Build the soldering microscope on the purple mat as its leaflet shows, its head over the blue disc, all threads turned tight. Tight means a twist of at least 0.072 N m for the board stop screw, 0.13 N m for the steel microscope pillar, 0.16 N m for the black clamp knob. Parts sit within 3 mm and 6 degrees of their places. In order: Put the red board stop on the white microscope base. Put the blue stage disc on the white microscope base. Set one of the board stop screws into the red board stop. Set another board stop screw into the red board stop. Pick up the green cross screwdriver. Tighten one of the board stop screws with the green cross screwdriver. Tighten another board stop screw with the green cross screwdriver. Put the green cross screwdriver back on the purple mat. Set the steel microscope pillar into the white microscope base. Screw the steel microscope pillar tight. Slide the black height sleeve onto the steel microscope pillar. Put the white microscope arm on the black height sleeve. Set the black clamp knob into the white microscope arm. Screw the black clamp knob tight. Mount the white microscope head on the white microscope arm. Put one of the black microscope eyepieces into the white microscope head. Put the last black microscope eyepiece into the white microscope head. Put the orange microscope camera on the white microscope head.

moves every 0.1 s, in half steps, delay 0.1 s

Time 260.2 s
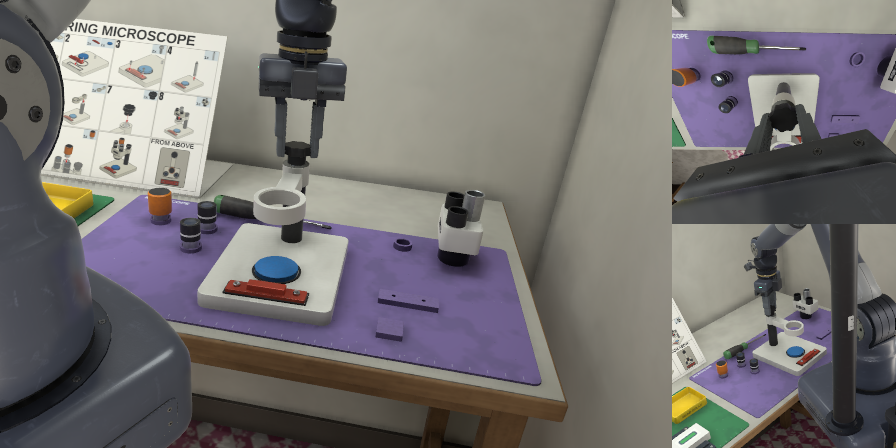C525 R491560431500600500600500505035e468445371

R500500500502620500500
R500500500502618500500
R502500500500620500500
R502500500500618500500
R502500500500620500500
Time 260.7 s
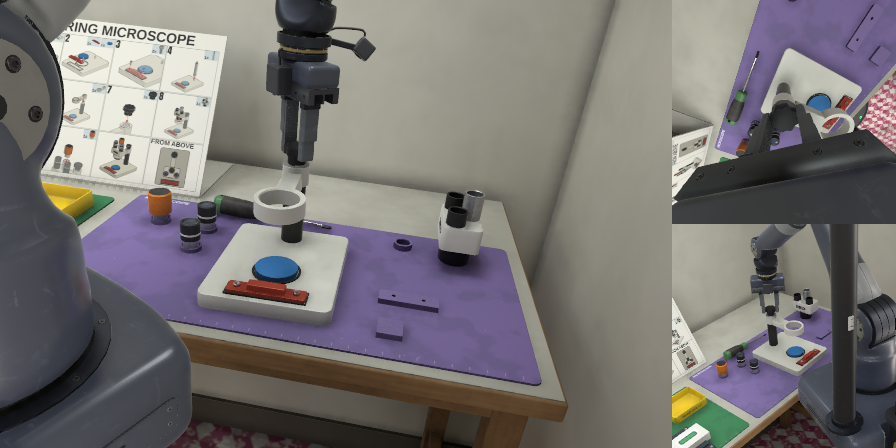C525 R490560431499600500548500412035e468445371

R502500500500620500500
R502500500500618500500
R502500500500618498500
R502500500500620498500
R502500498500618500500
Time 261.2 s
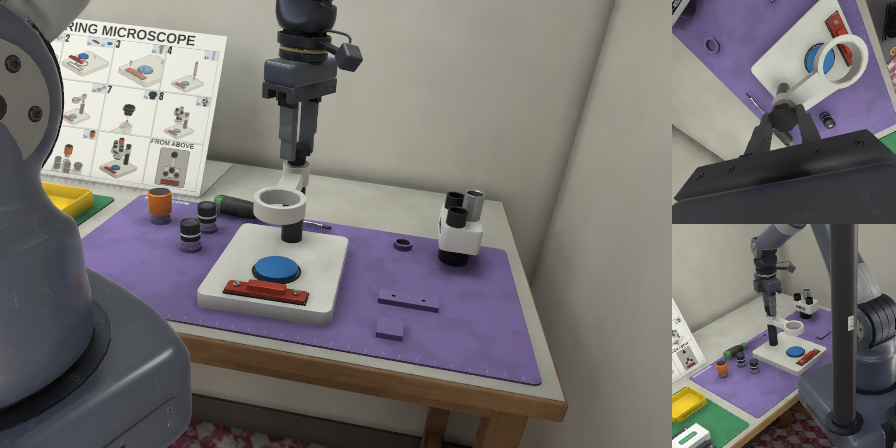C525 R491560431499600500442500419035e468445372

R502500498500618500500
R500500498500620500500
R500500498500612500500
R500500498500572500500
hold
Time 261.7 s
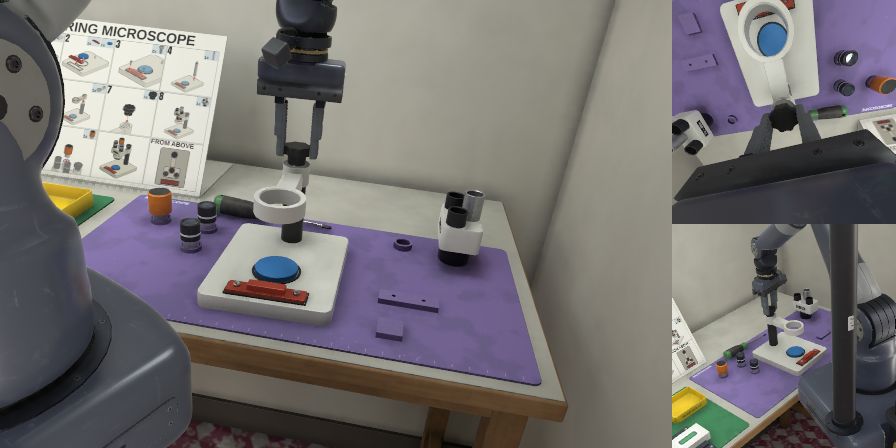C525 R491560431499600500401499510035e468445371

hold
R500498498500500500500
hold
R500498498500500500510
R500498498500500500509
hold
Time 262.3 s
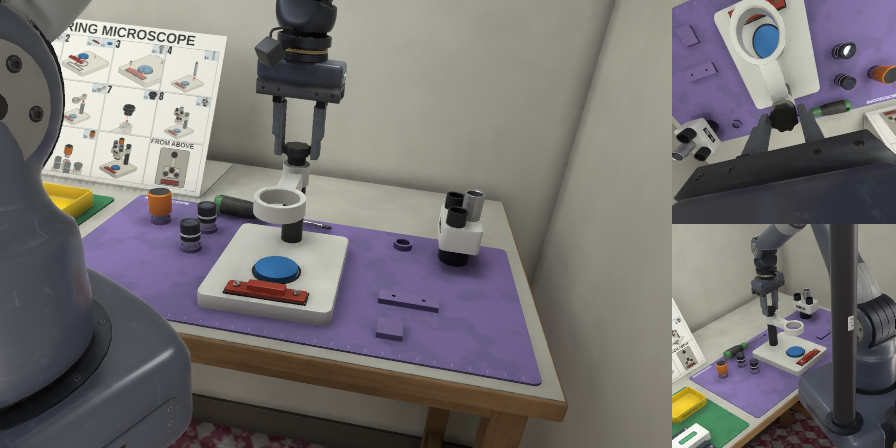C525 R491560431499600500401499514044e468445371

hold
R500500498500492500500
R500500498500452500500
R502500498500410500500
R502498498500390500500
R500498498500386500500
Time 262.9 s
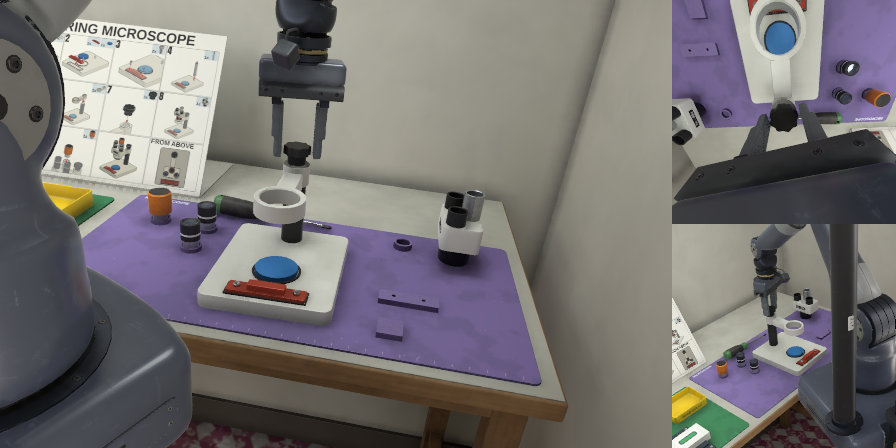C525 R491560431499600500402499480044e468445372

R500498498502384500500
R500498498502386500500
R500498498500384500500
R500500498500386500500
R500500498500386500500
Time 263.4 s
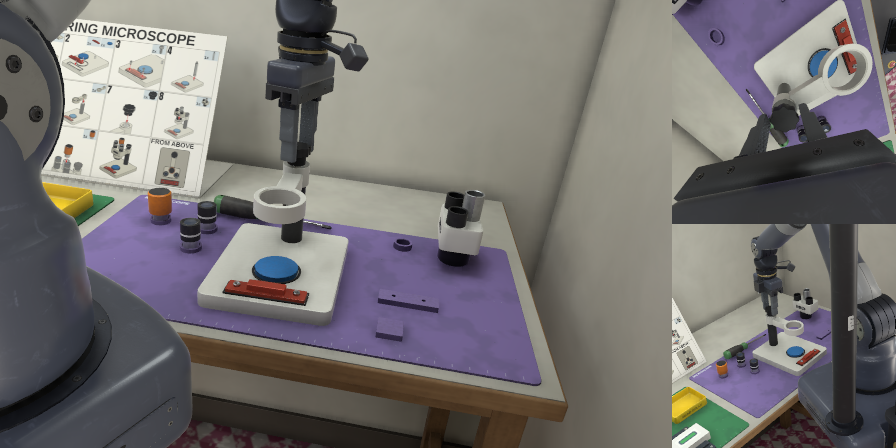C525 R491560431500600500471500404044e468445371

R500498498500388500500
R500498498500386500500
R500498498500386500500
R500500498500386500500
R500500498500392500483
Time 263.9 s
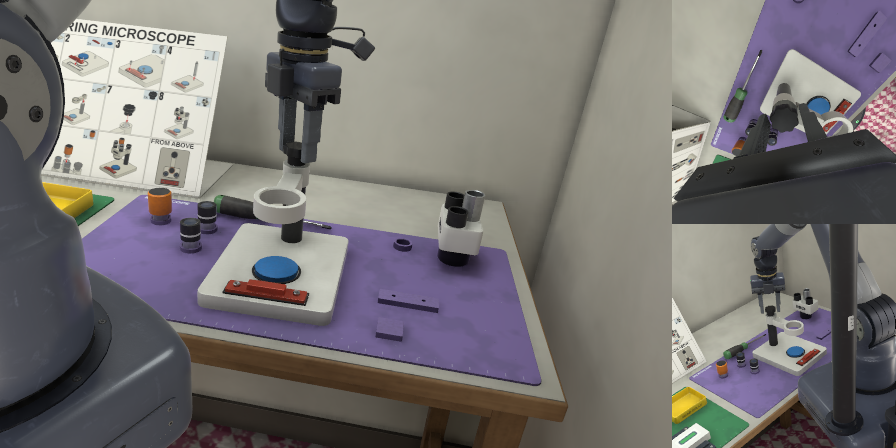C525 R491560431499600500570501429044e468445371

R500498498500434500500
R500498498500476500500
hold
R500498498500508500500
R500498498500550500500
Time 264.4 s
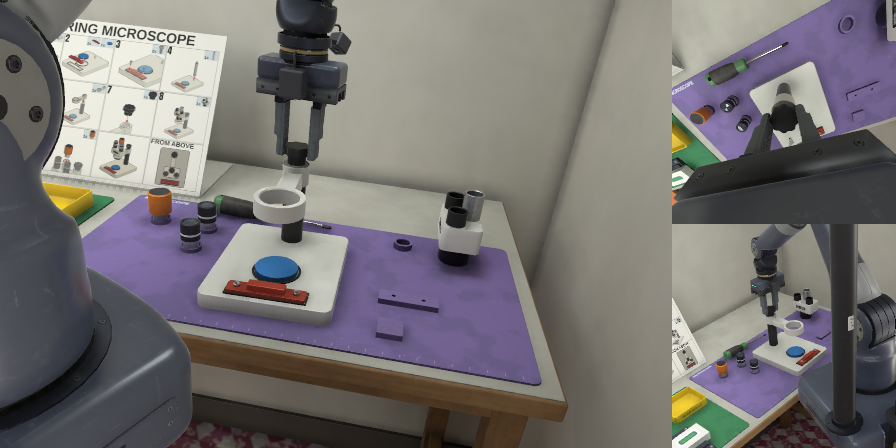C525 R491560431499600500596501473035e468445371

R500498498500594500490
R500498498500616500500
R500498498500618500500
R500498498500620500500
R500498498500620500500
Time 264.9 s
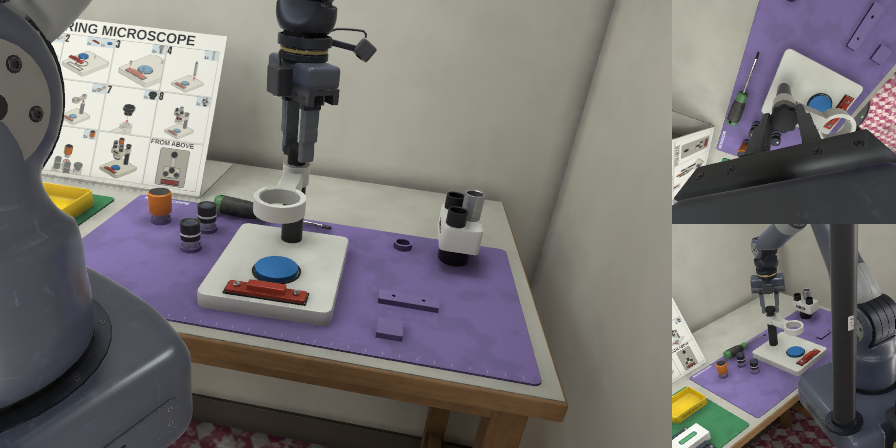C525 R491560431499600500547501412035e468445371

R500498498500618500500
R500498500500620500500
R500498500500618500500
R500498500500612500500
R500498500500570500500
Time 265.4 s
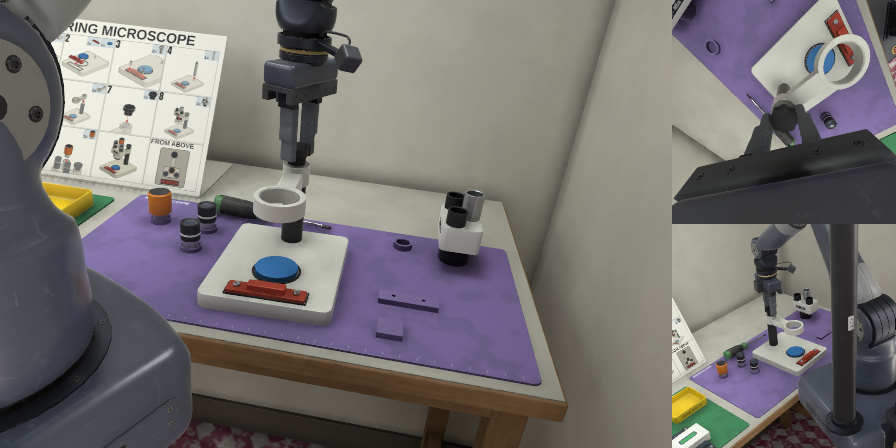C525 R491560431500600500441500420035e468445371

R500498500500526500500
hold
hold
R500498500500542500500
R500498500500576500500
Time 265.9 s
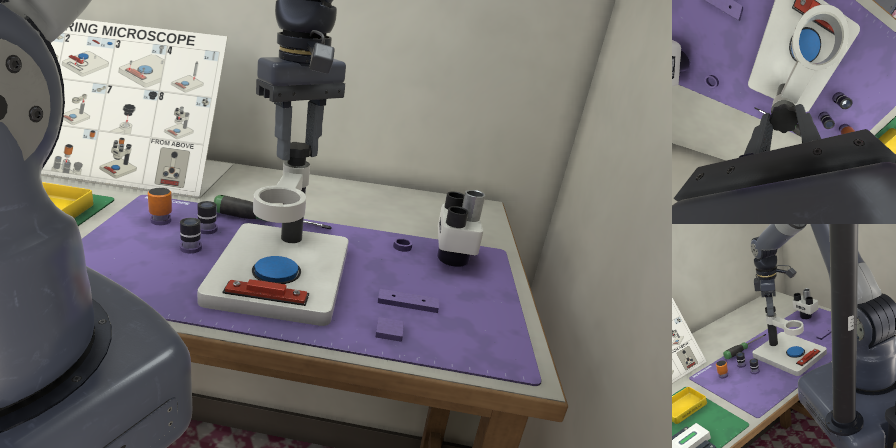C525 R491560431500600500418500442035e468445372

R500498500500558500500
R500498500502522500500
hold
hold
R500498500500542500500
